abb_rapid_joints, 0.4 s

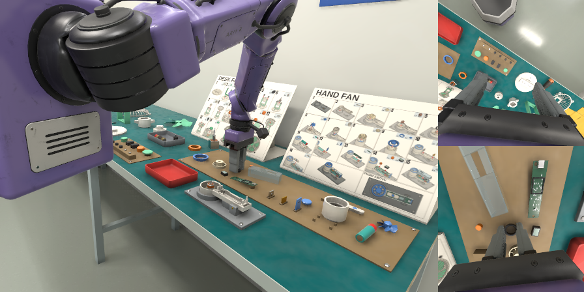R joints 118 21 25 84 119 56 117, 563 -229 17, 0 0 -100, -98 21 0, 25. L joints 151 40 39 89 -13 -109 63, 510 280 329, 0 0 -100, 0 100 0, 94. Torso joints 698. Base. Camera -196 -498 342, 87 38 -31, 42 -90 6
T_ROB_R: MoveAbsJ [118.3,21.0,25.4,84.1,119.1,55.7,117.0], vmax, fine, tool0;
T_ROB_R: g_MoveTo 24.6;
T_ROB_L: MoveAbsJ [150.8,40.1,39.2,88.9,-13.2,-108.6,63.0], vmax, fine, tool0;
T_ROB_L: g_MoveTo 94.0;
Set_torso [697.5];
Set_base [0.0,0.0,0.0];

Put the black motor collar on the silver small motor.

T_ROB_R: MoveAbsJ [131.7,24.2,20.9,102.8,118.0,51.1,128.2], vmax, fine, tool0;
T_ROB_R: g_MoveTo 14.1;
T_ROB_L: MoveAbsJ [150.8,40.1,39.2,89.0,-13.2,-108.6,63.0], vmax, fine, tool0;
Set_base [0.2,0.0,0.0];
